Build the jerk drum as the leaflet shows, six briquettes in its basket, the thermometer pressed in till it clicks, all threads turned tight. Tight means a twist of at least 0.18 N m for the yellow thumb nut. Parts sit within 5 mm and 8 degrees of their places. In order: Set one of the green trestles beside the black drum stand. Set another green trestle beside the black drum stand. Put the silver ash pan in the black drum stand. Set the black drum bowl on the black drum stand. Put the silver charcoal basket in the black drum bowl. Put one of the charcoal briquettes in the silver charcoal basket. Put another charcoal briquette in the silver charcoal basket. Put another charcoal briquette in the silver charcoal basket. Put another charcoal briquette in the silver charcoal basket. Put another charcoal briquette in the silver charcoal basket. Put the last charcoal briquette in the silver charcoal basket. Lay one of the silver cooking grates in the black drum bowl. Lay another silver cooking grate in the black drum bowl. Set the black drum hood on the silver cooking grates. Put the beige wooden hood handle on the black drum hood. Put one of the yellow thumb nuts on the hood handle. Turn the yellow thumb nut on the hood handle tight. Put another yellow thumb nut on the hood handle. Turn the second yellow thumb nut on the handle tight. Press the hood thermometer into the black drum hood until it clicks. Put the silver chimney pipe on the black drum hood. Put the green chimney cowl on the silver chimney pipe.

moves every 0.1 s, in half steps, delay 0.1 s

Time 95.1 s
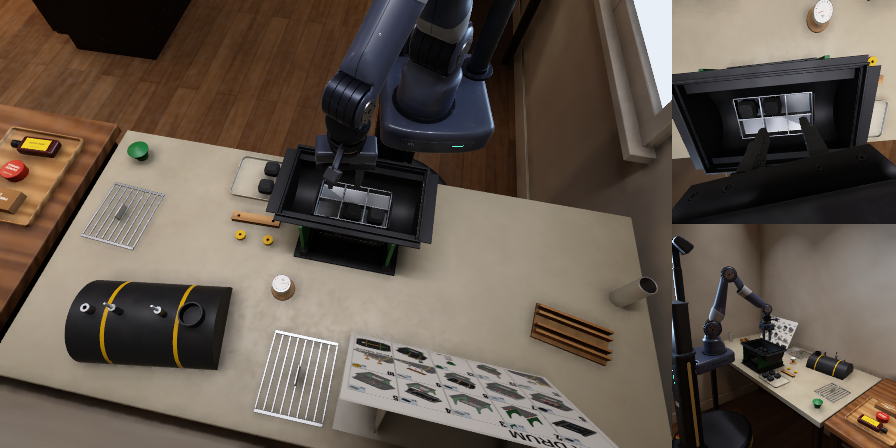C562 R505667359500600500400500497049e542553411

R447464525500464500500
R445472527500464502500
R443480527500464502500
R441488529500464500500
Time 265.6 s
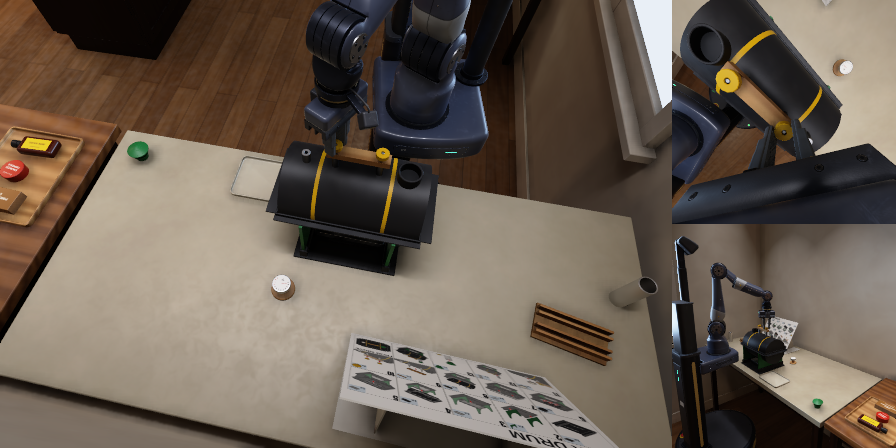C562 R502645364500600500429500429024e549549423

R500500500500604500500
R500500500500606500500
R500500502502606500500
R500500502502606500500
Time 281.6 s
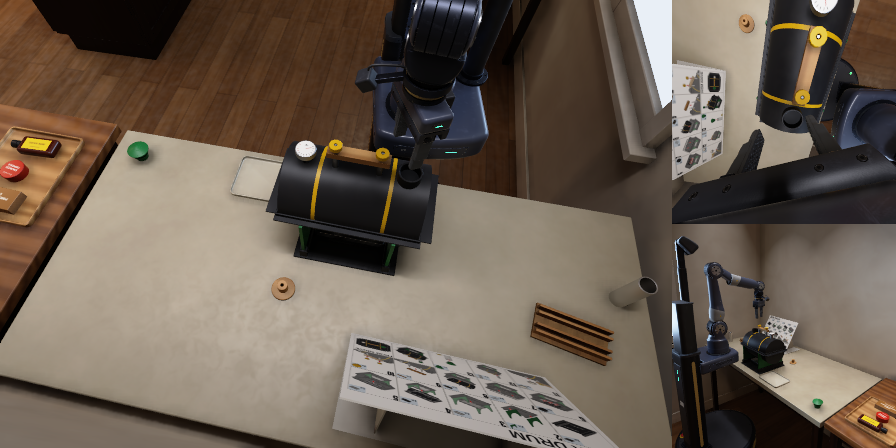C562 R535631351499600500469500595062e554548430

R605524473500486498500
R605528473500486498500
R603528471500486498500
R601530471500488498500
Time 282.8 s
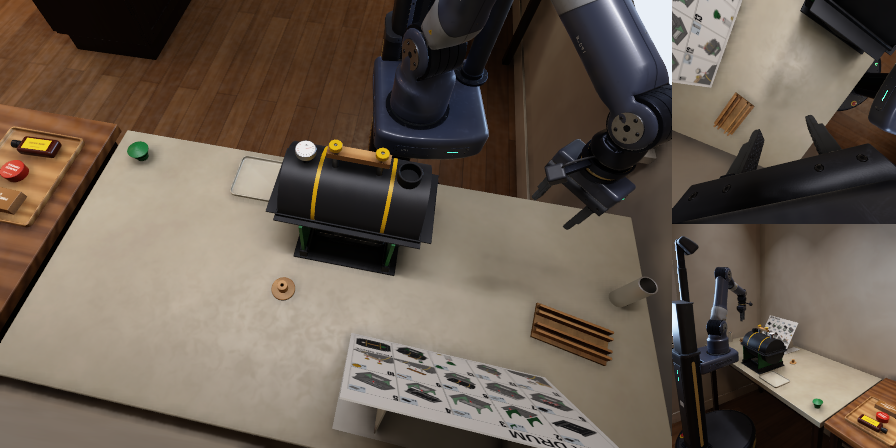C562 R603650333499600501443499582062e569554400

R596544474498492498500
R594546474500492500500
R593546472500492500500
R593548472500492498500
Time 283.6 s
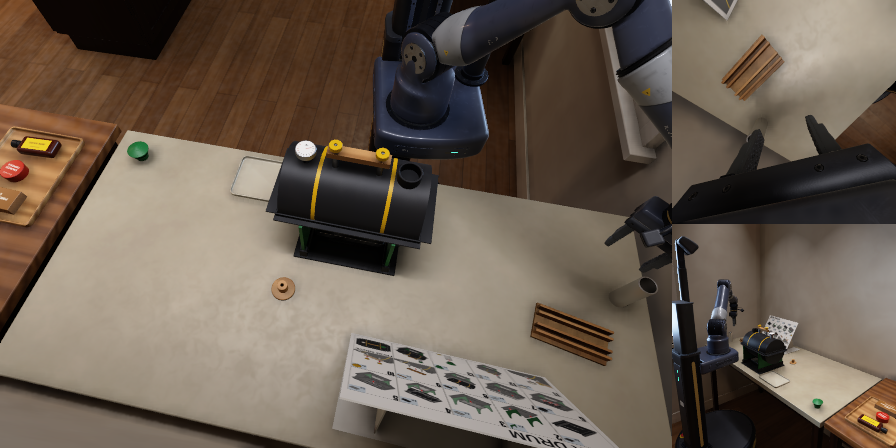C562 R646671321499600501432499573062e596577379

R586552475500492498500
R576550478500492498500
R558542483500492498500
R531528490500494500500
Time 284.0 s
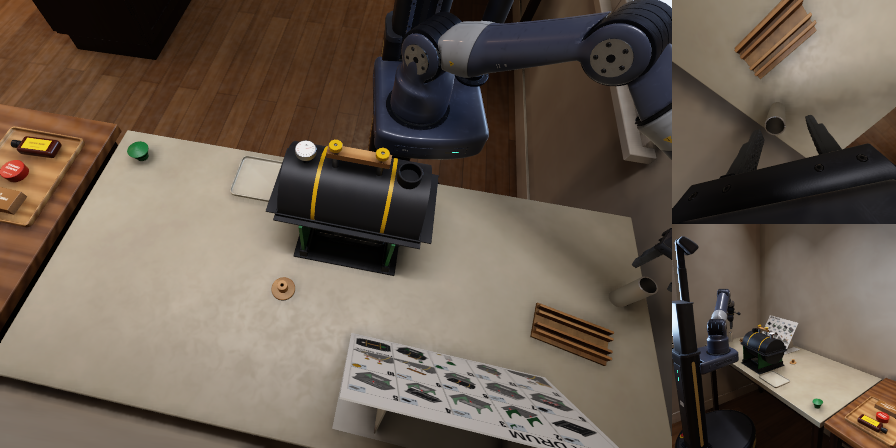C562 R665682315500600500427499568062e609596372

R512514497
hold
R498498502498500498500
hold
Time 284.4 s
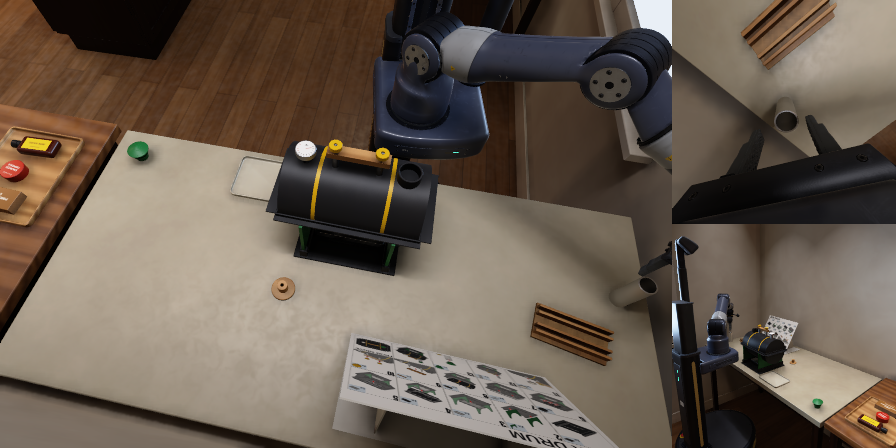C562 R670687314499600501425499566062e612603370

hold
R498498500
hold
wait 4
R496496502
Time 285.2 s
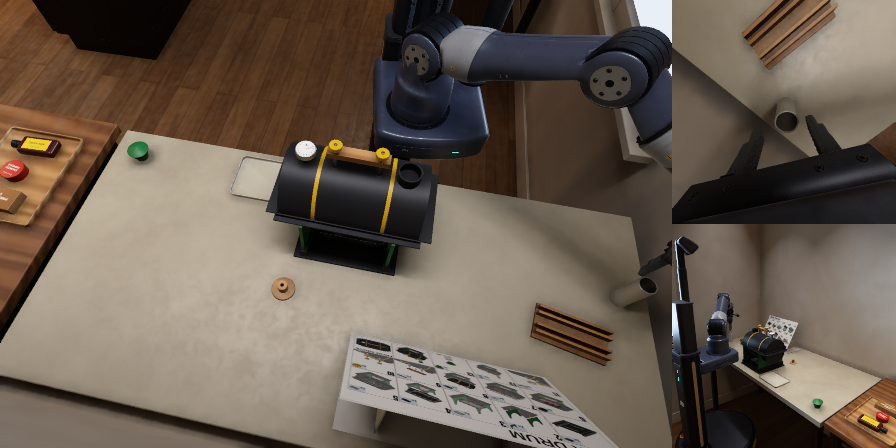C562 R670687313500600500425500566062e612602370

hold
hold
hold
R499514506
R499530512500498500500
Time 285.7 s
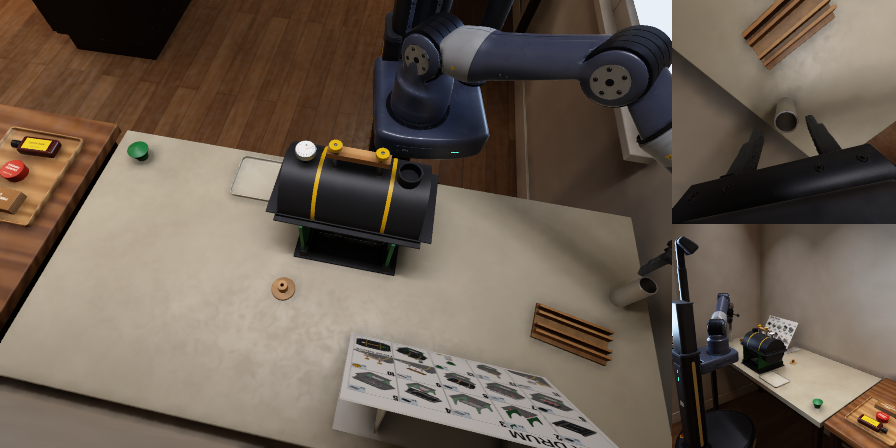C562 R669687314500600500425500566062e612602371

R499540510
R499542506
R498544502
R498538502
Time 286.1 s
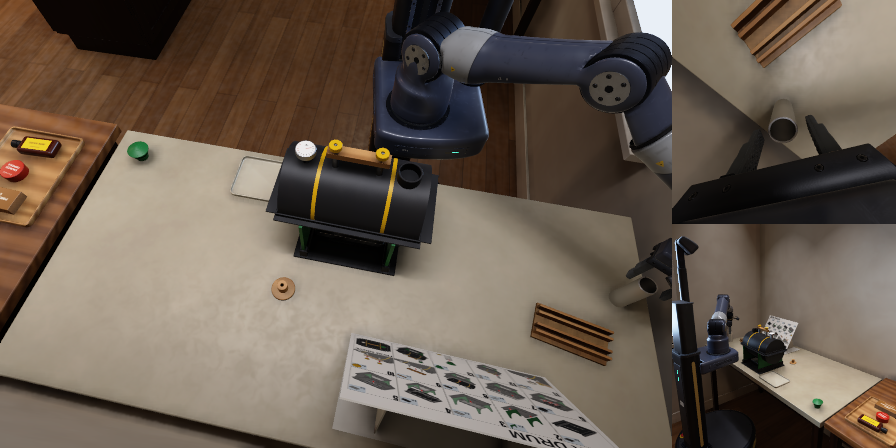C562 R669696315500600500425500566062e613604370

R498524502
R498512502
hold
hold
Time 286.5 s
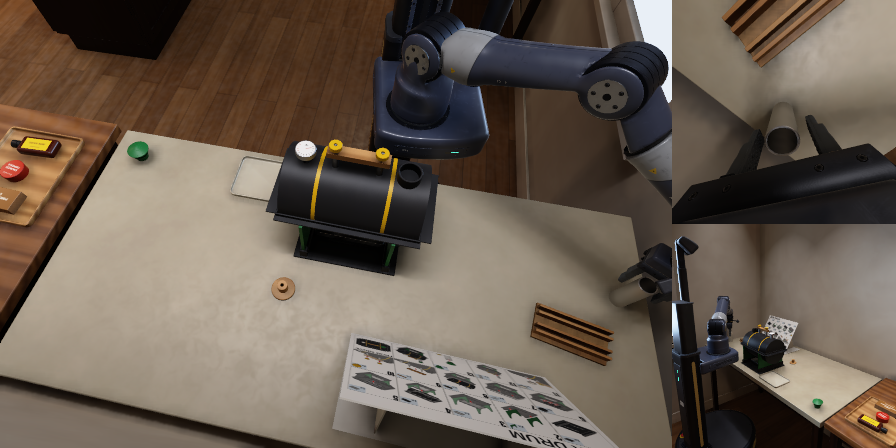C562 R669701315500600500425500566062e614608369

hold
R498498500500500500460
R498498502500500500460
R498498502500500500460
R498498502500500498460
R498498500500500498460
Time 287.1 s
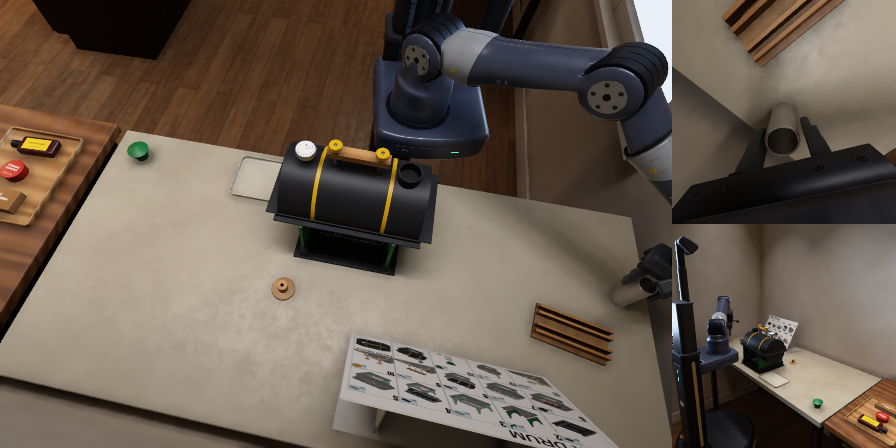C562 R669701315500600500425500566043e614608369

R498498502500500500490
R493488507500500500490
R482470516500500500490
R469452530
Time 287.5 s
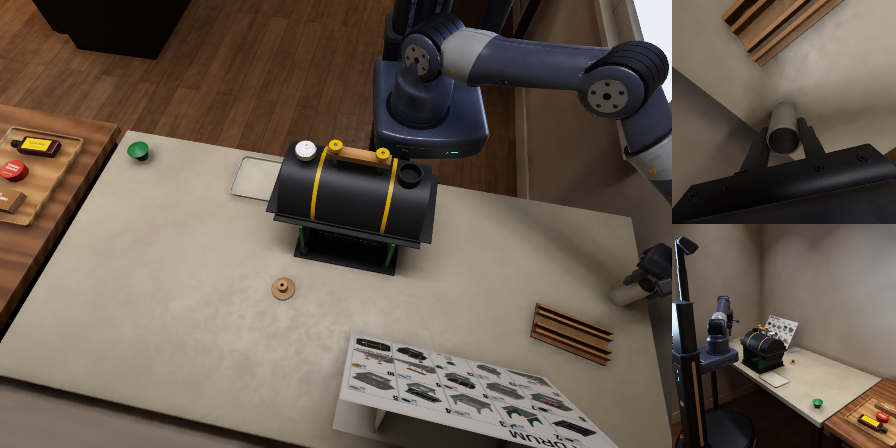C562 R669701316500600500425500566039e614606370

R455444544
R455450544
R466462534
R480480519
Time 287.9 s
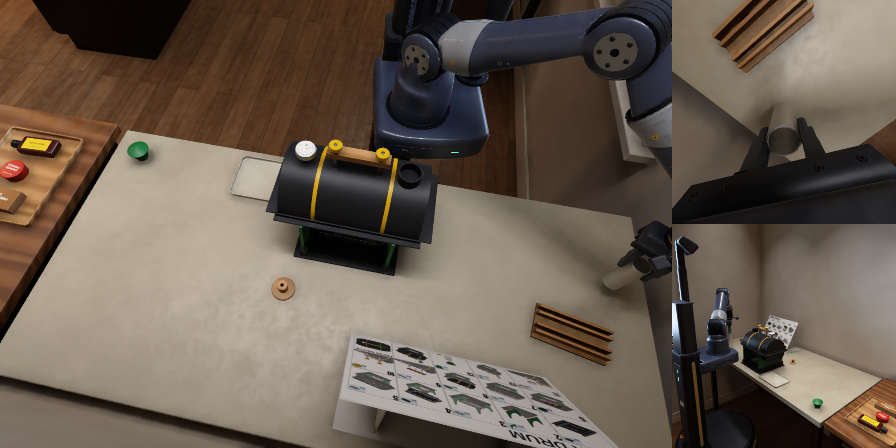C562 R661690323500600500425501566039e608590375

hold
hold
R498498502
hold
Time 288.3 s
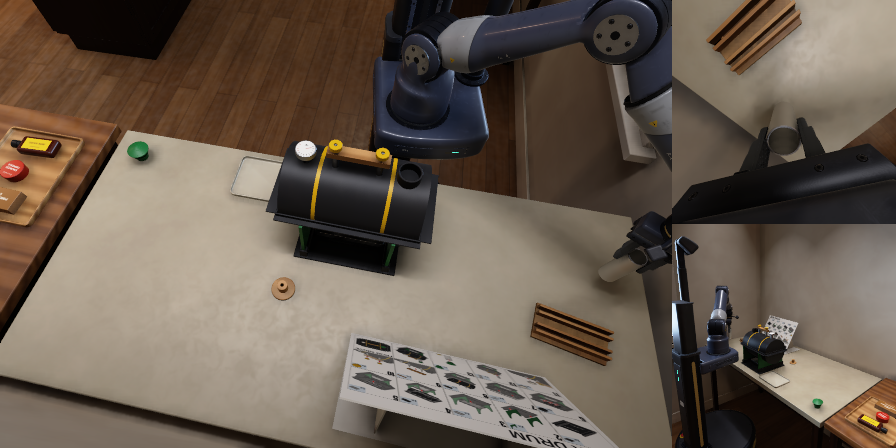C562 R659688326500600500425500566039e606587377

B499496500
B496484500
B493468500
B490456500
B489452500
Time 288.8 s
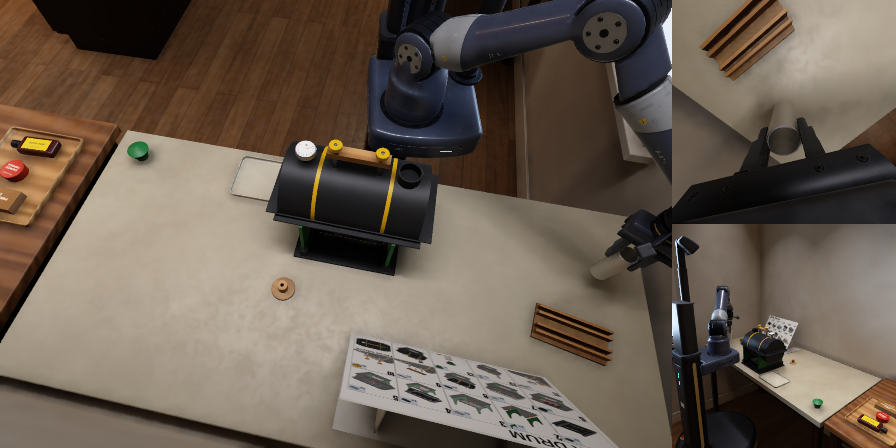C562 R652688327500600500425500566039e599586379

R500498502 B489456500
B492467500
B496482500
hold
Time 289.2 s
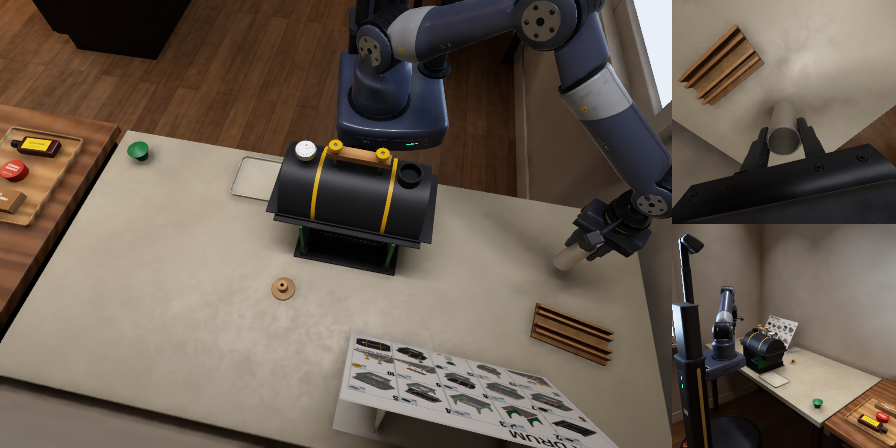C562 R633688333500600500425500566039e581587384

hold
hold
hold
R494494503
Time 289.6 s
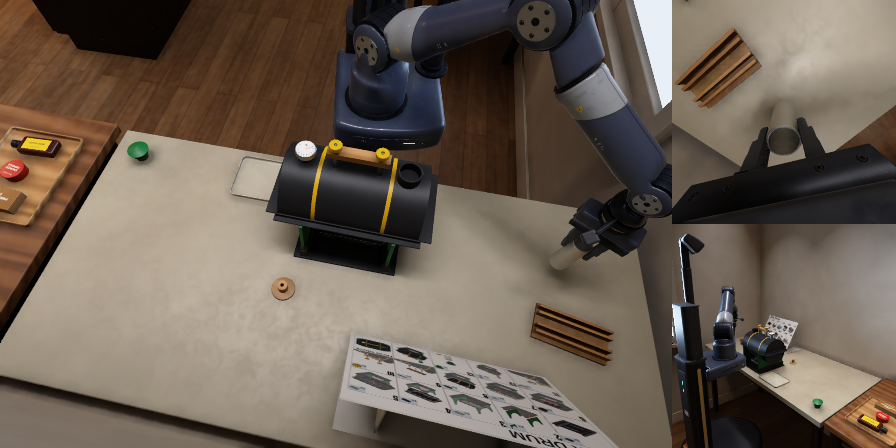C562 R632688333500600500425500566039e580587384

R479478507
R461458511500502500500
R441438515500504500500
R430428519500504500500
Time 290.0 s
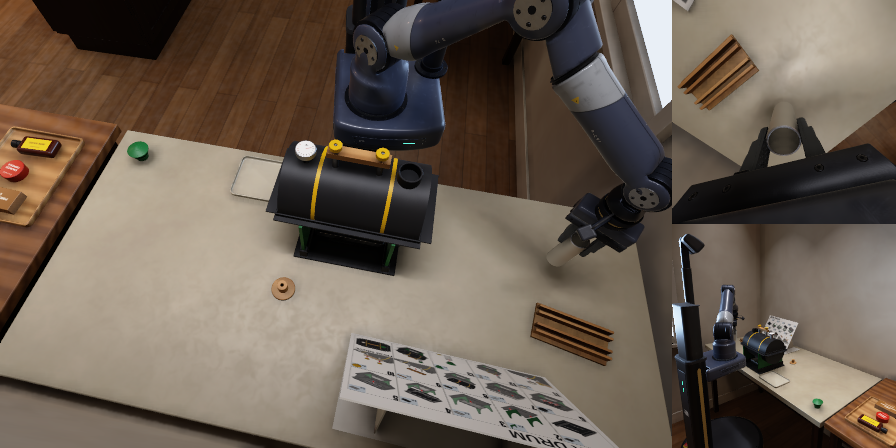C562 R628684334500600500425500566039e576582386

R422422520500506500500
R420422520500506502500
R422420520500506502500
R424422520500508500500
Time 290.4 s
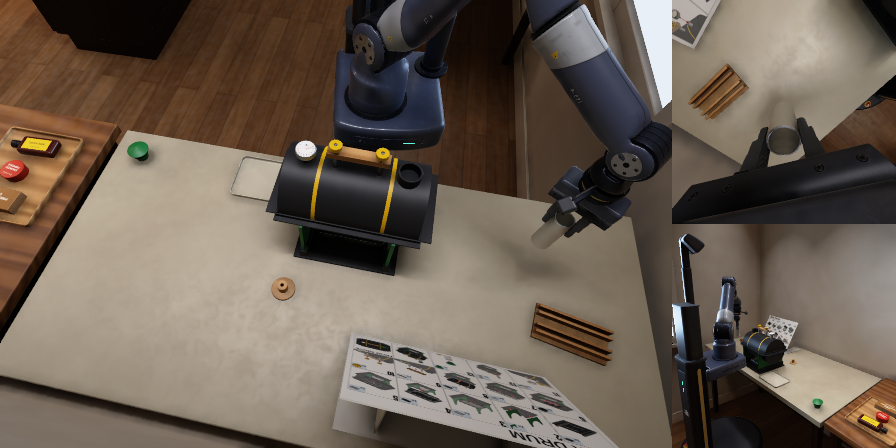C562 R612668338500600500428500569039e563568394

R422422520502508500500
R422420520502506500500
R424422520500506502500
R420422520500506502500
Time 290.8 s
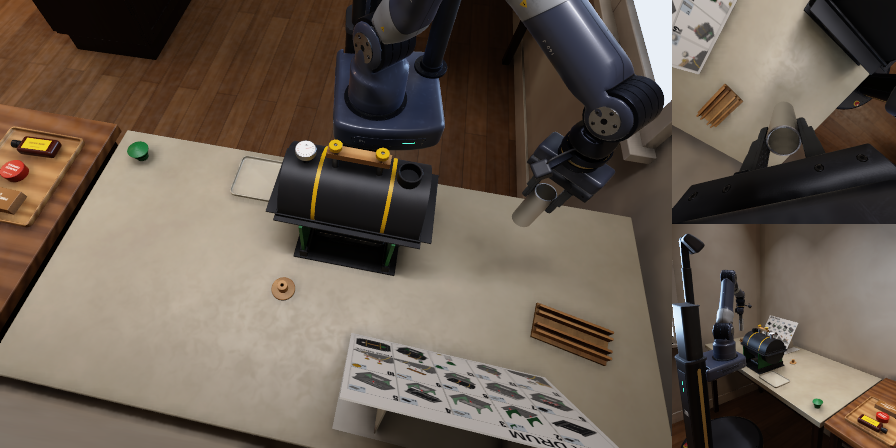C562 R595651342501600500432500573039e550557405

R418424520500506500500
R418426520500506500500
R414430521500506502500
R412436521500506502500
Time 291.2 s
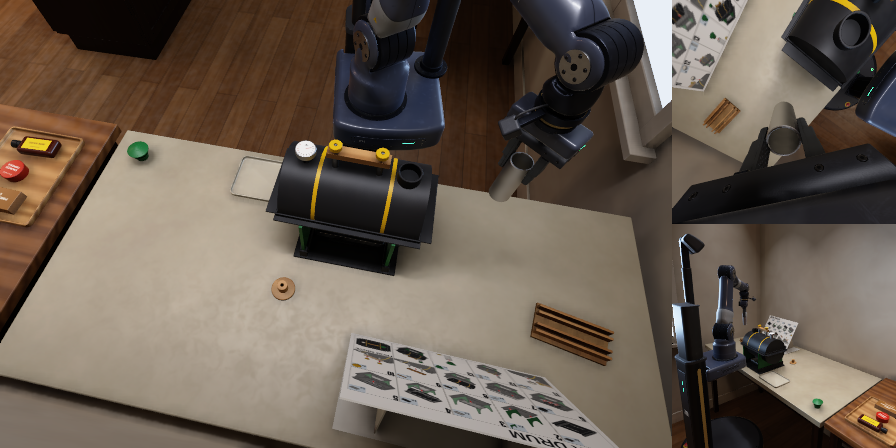C562 R578634346501600500435501576039e538551417

R406448524500508500500
R400462524500508500500
R397486527500508502500
R402512526500508502500
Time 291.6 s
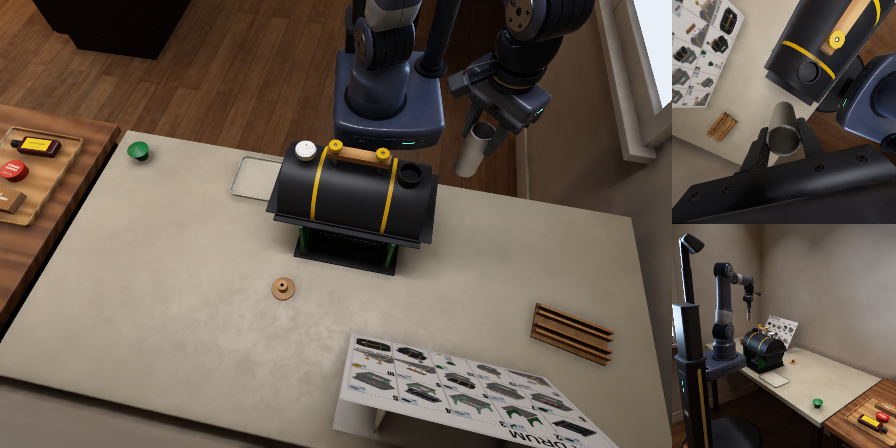C562 R557623352501600500439501579039e530549430

R420532522500508502500
R443542515500508502500
R470532506
R490514501500502500500
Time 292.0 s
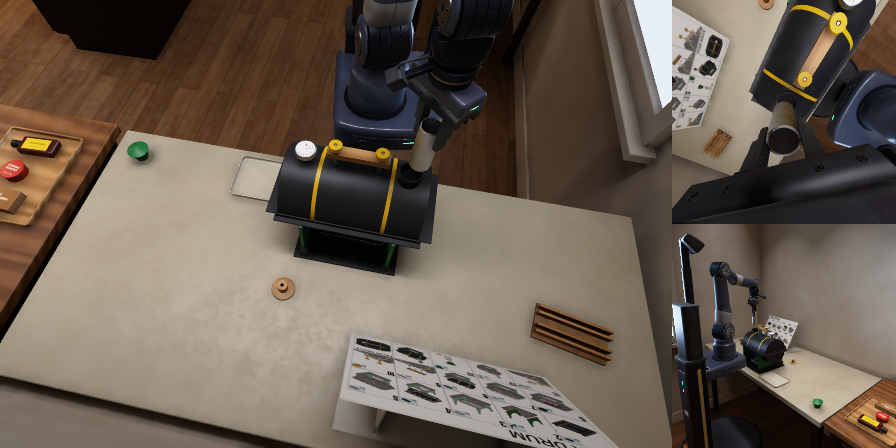C562 R540629356500600500444500583039e528548437

R498506500
hold
hold
hold
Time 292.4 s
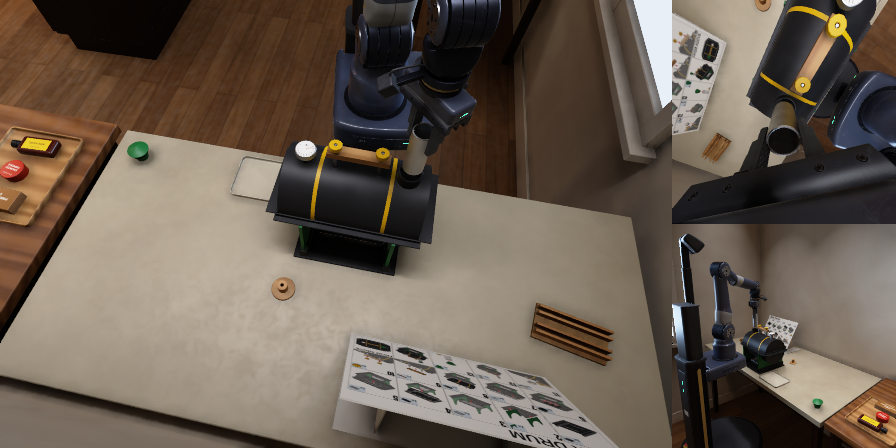C562 R539631356500600500445500584039e528548436

hold
hold
R500500500
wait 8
R500500500
R498504502
R499510504
R498510502
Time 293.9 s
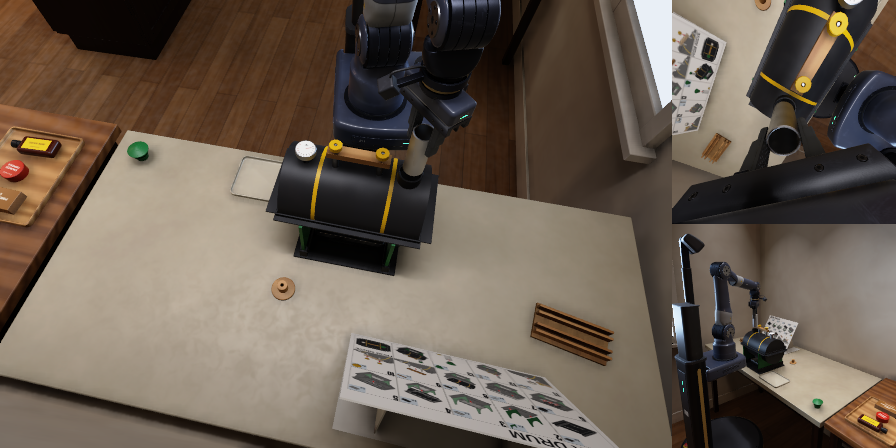C562 R539632357500600500445500584039e528548436

R500508502
R499508504
R499510504
R498510502
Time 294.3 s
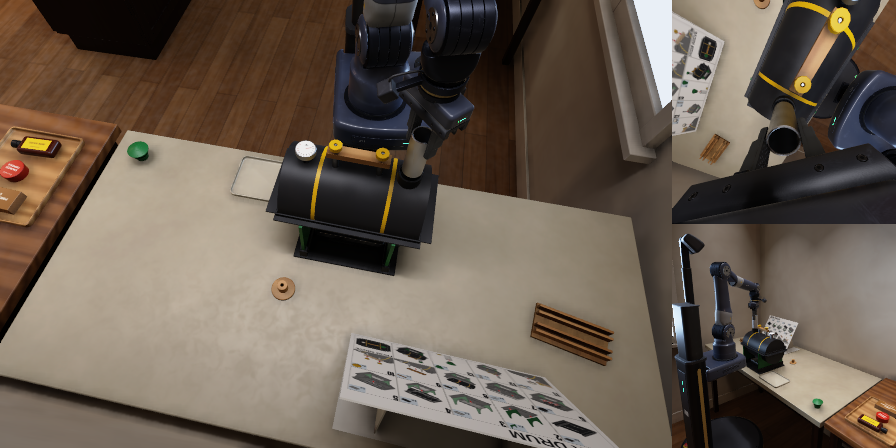C562 R539634357500600500445500584039e528548436

R500508500
R498508500
R498510502
R498510502
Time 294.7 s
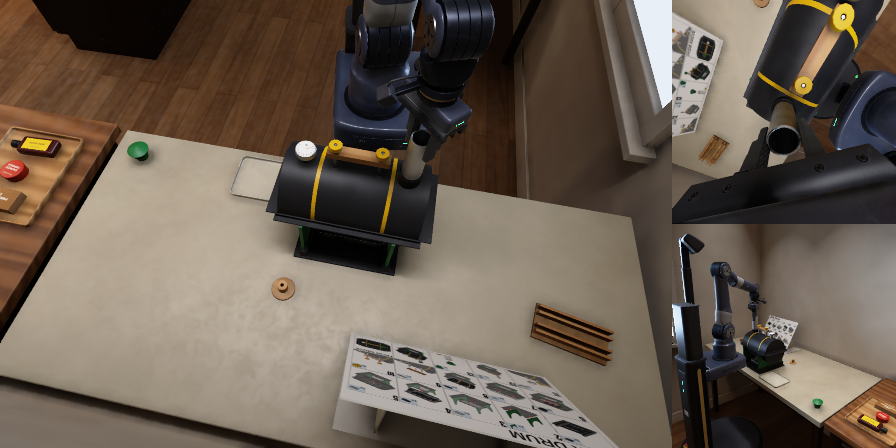C562 R539636357500600500445500584039e528548435

R500510500
R500508500
R500508502
R500510502
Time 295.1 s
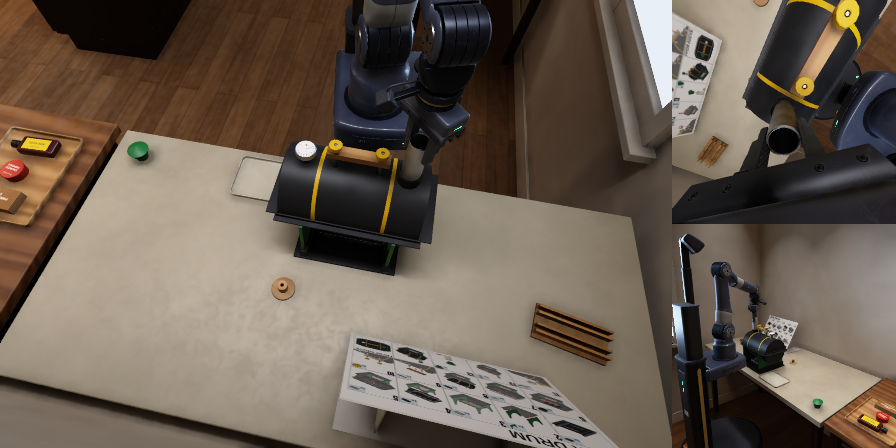C562 R539639357500600500445500584039e528548435

R500510502
R498510502
R498510502
R500508500
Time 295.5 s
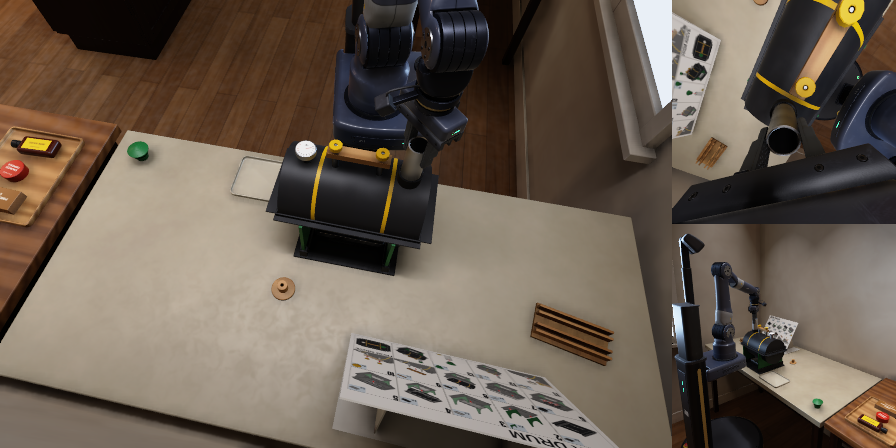C562 R539641357500600500445500584039e528548434

R500510500
R500500500
hold
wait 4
R500500502500500500513
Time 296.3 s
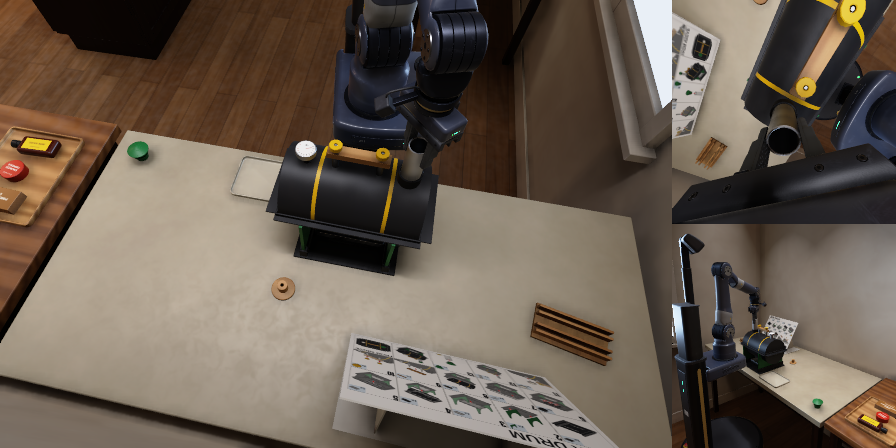C562 R539641357500600500445500584039e528548433

hold
hold
hold
hold
R498480500
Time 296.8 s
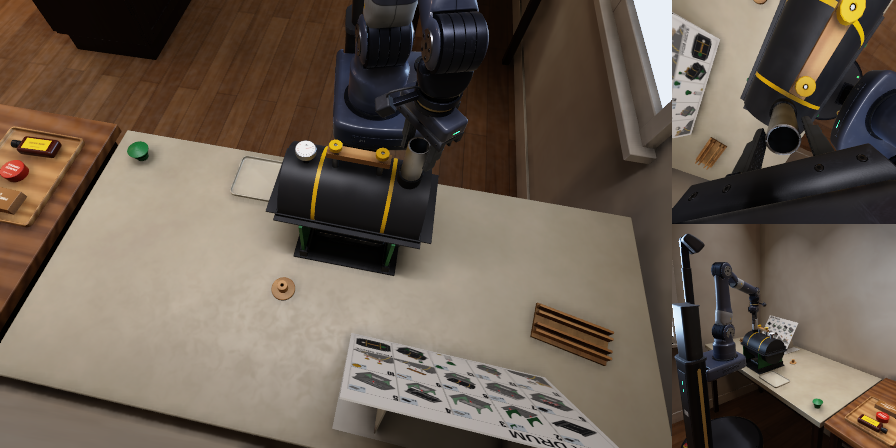C562 R539641357500600500445500584052e528548434

R498456498
R484434500
R464420500500500500524
R438428506
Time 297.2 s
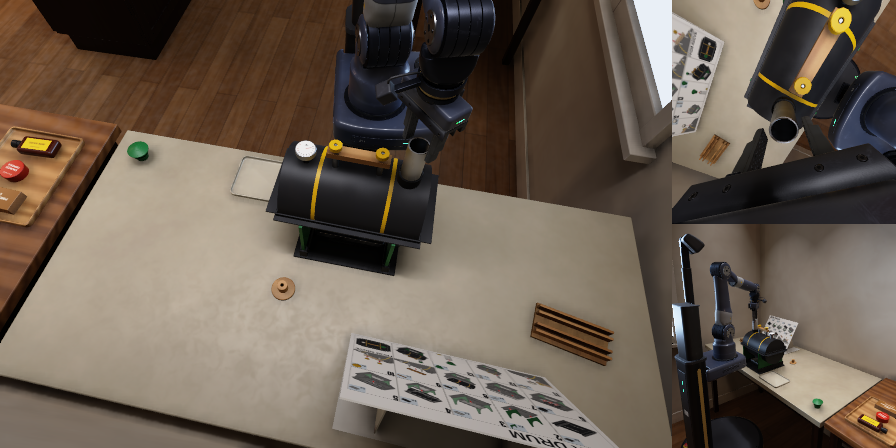C562 R538633357500600500445500584052e528548437

R415452513
R404476522
R399494527
R397506529
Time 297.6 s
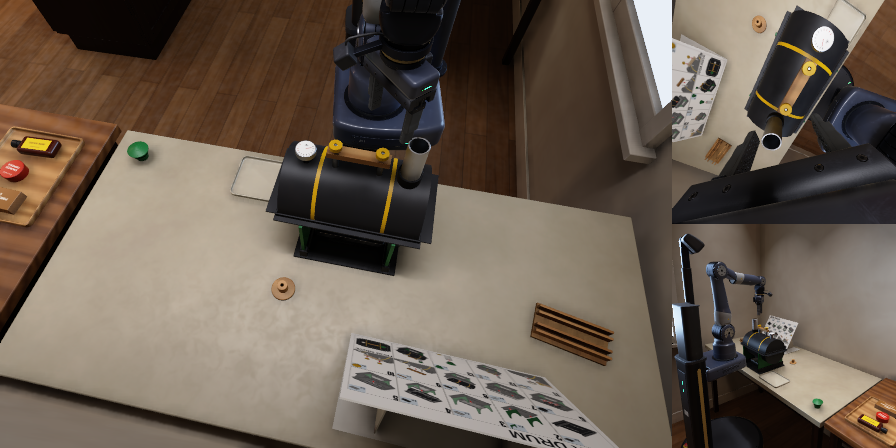C562 R521621360500600500445500584076e528548443

R397514531
R397520533
R399522533
R401526532
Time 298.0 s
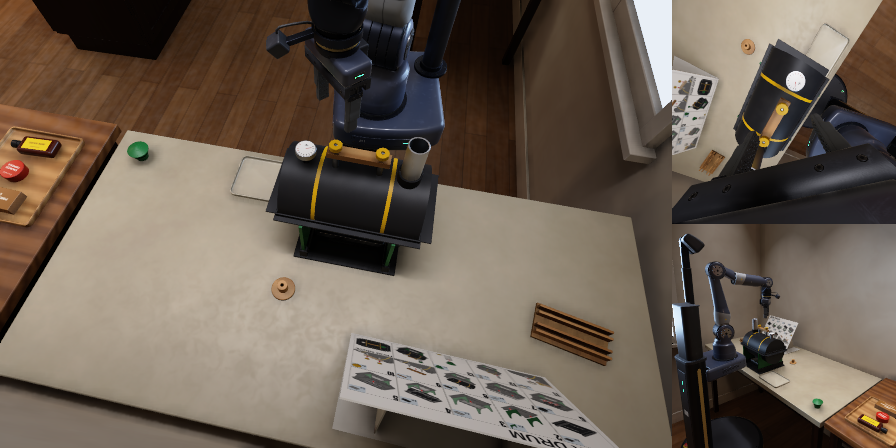C562 R499623366500600500445501584076e530548443

R401528534
R401530534
R401532534
R403534534
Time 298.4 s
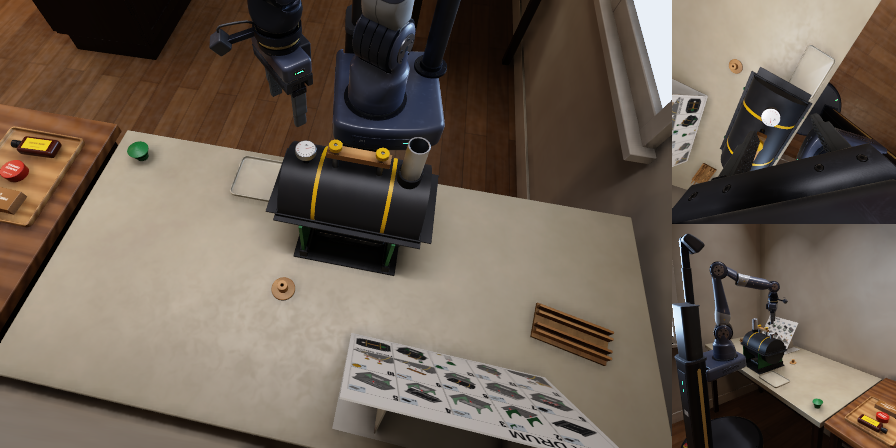C562 R478629374500600500445501584076e528548438

R403536534
R405538534
R405540534
R405542534
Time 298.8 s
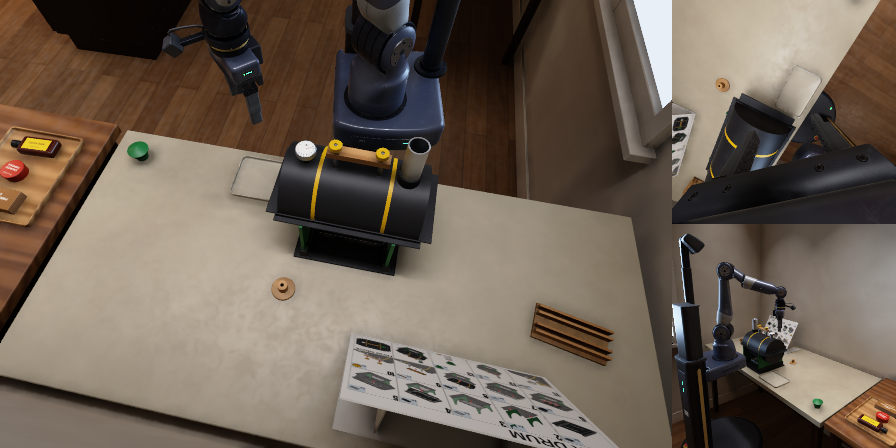C562 R457636381500600500445501584076e519549431

R405542534
R407544534
R409546533
R411548533
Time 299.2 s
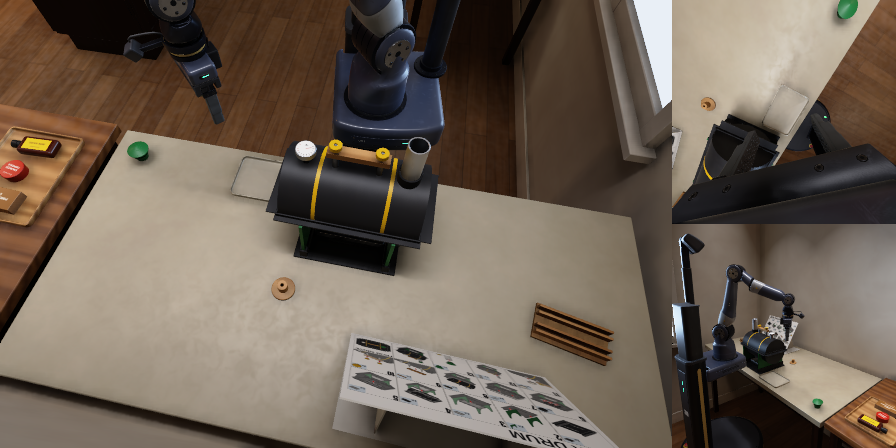C562 R436645389500600500445500584076e504552425

R411550533
R411552533
R413554531
R417556530
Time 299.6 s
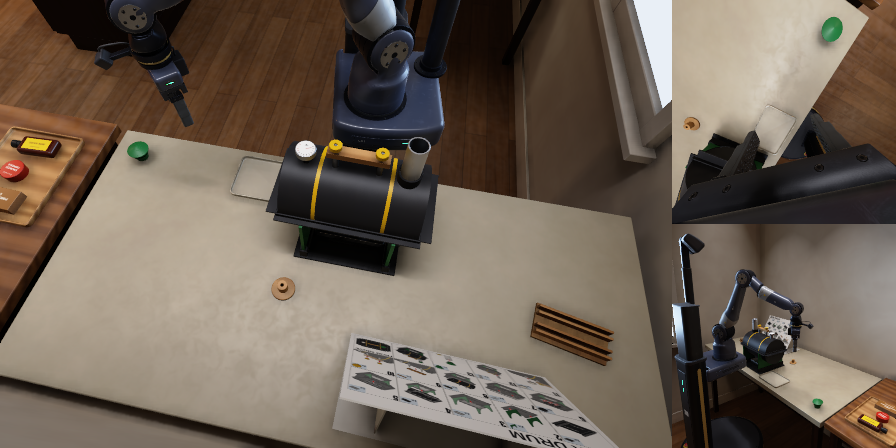C562 R417656396500600500445500584076e487559423

R417556530
R417558530
R421560530500498500500
R421562530
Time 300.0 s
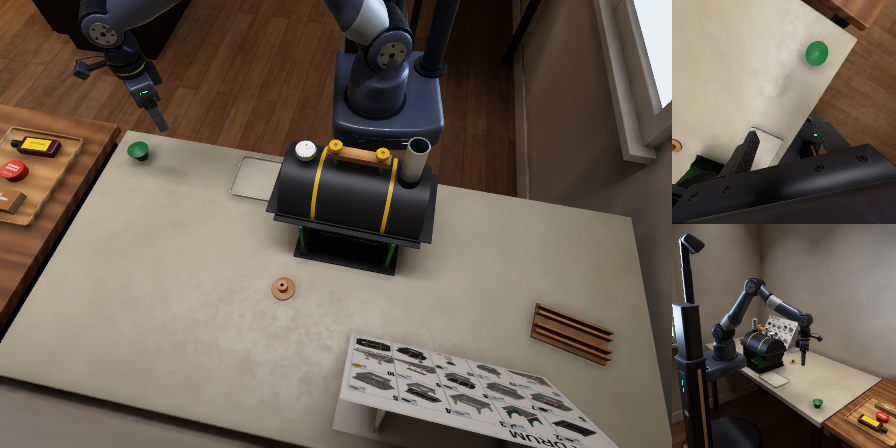C562 R398668403500600500445500584076e470570423

R423564530
R425566529
R427568527
R434566524
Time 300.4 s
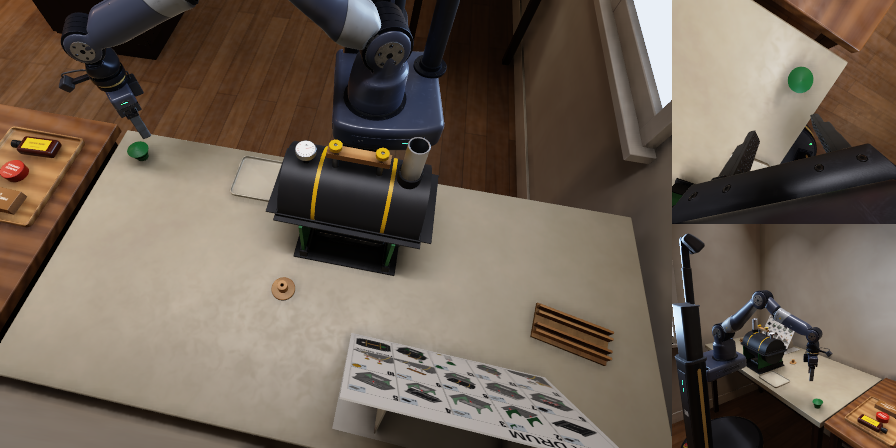C562 R381682410501600500444501583076e454586424

R446562521
R463546513
R483528506
R494510503
